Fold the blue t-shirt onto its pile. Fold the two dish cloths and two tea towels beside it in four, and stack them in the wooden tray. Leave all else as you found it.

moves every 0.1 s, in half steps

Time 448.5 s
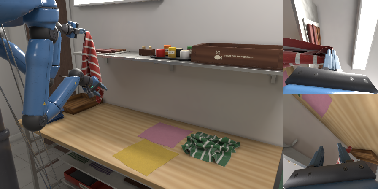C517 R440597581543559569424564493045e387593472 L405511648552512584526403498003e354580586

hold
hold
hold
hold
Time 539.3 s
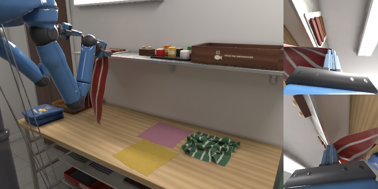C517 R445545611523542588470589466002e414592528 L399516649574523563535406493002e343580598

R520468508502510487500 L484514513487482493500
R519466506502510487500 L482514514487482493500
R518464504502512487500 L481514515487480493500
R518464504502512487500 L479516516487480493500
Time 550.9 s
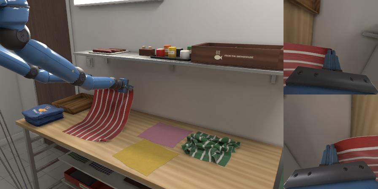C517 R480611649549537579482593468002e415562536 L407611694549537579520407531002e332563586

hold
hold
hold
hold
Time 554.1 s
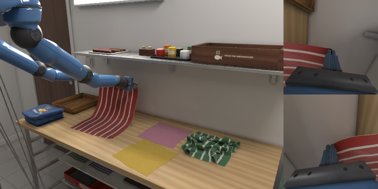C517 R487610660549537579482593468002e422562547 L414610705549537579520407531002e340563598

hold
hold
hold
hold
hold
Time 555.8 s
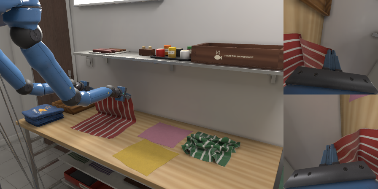C517 R475625638548542577480591464002e410585524 L402625683548541577522409535002e325585577

R477550460493500504500 L477552460493500504500
R479550459494500505500 L477550460494500505500
R479548459494500505500 L476548458494500505500
R478548457493500504500 L478546457493498504500
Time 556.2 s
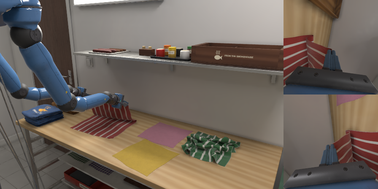C517 R470636629546547575476588459002e406589517 L397636674547547575526412539002e321590570

R478546457493500504500 L478546457493498504500
R479544459493500504500 L476544458491500505500
R481544458493500504500 L476544458491500505500
R479544459493500504500 L476544458493500504500
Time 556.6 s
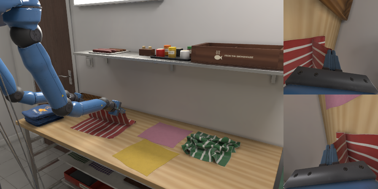C517 R466646619545553572474585454002e403593511 L392646665545553572528415545002e316593564

R479542459493500504500 L477544460494500505500
R480540461494500505500 L479542459494500505500
R482542460494500505500 L479542459493500504500
R482540460493500504500 L479542459491500505500
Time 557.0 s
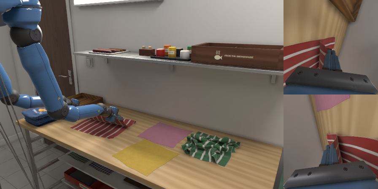C517 R461656611543558570471582450002e400595505 L387656656543558569531418549002e312595559

R480540461491500505500 L478538462491500505500
R481536463491500505500 L479536464493500504500
R483534464493500504500 L482534464494500505500
R484532465493500504500 L482532464494500505500
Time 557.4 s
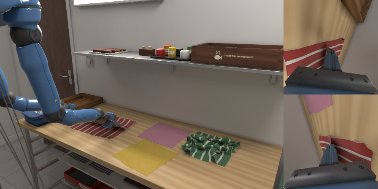C517 R458663603541563566469578446002e397596500 L383663648541562567534422553002e309596554

R486528469493500504500 L483530466493500504500
R487526471494502505500 L483528468493500504500
R487524471494502505500 L485522472493500504500
R486518473495500503500 L484520474493500504500
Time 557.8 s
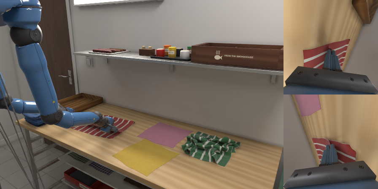C517 R454669597539567563465574442002e395597496 L379669641539567563536426556002e306597551

R488516477496500502500 L486516478
R489514479496500502500 L487512480497500504500
R492508484 L489510483
R494506488498500501500 L494506488498500501500
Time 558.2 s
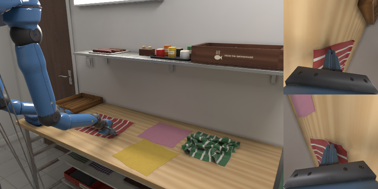C517 R452672592538569561465572440002e393597493 L376672636538569561537428558002e304597548

R495504491 L495502491
R496502493498500501500 L497502495498500501500
hold
hold
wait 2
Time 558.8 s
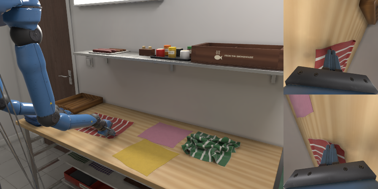C517 R451672591538570560464571439002e393598492 L376673635538570561538429559002e303598548

hold
R503498501
hold
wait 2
R499500498 L496502497
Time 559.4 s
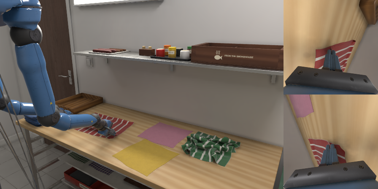C517 R451672591538570560464571439002e393598492 L376673635538570561538429559002e303598548

R498502496500500500512 L496504497500500500512
R498502496
hold
hold
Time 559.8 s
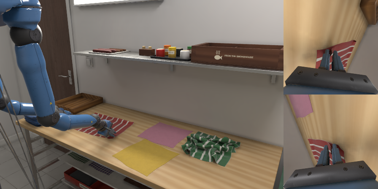C517 R451673590538570560464571439014e393598492 L376673635538570561538429559014e303598548

R500500500500500500504 L499498498500500500504
R499498498 L498496496
R496494497 L497496495
R494490492 L495490491
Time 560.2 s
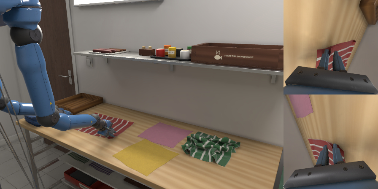C517 R451672590538570560464571439018e393598491 L375673635538570561538429559018e303598547

R491484487500500500504 L494484488500500500504
R489480483 L492480484
R487476480 L487478480
R485474476 L485472476
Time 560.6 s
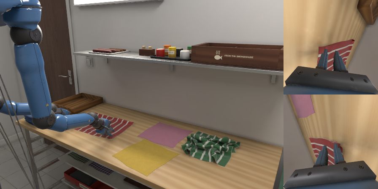C517 R449668586538570560464571439022e389598486 L373669631538570561538429559022e299598543

R484468474502500499504 L483468473500500500504
R483460473 L483462473
R484454474500500500500 L484456474
R486454478 L486454478
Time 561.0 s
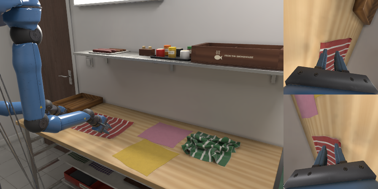C517 R445659581538570561464571440026e385598478 L369660625538570561538429559026e292598536

R489462483 L489460483
R494478492 L494478492
L499492498500500500503
hold
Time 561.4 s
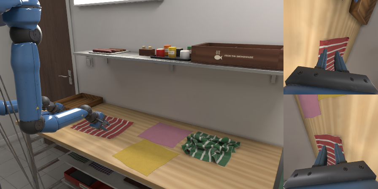C517 R443654578538570561464571440026e383598474 L368655622538570561538429559026e289597533

hold
hold
L500500500
hold
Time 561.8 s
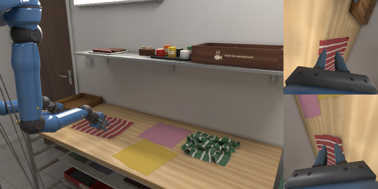C517 R443654578538570561464571440026e383598474 L368655623538570561538429559029e289597533

hold
hold
R494494501501502502500 L501496506501500502500
R486490503501502506500 L504492512503502505500
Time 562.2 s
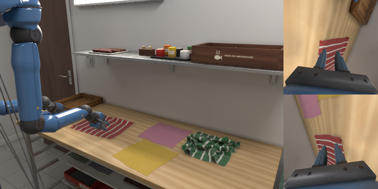C517 R443654578538570561464571440026e383598474 L368655623537570561538429559029e289598534

R479486507501504511500 L507488517504504507500
R472482510503506514503 L508484523503506510500
R464476512502508517500 L508478529504508512500
R458472515504508521500 L509476534503508514500
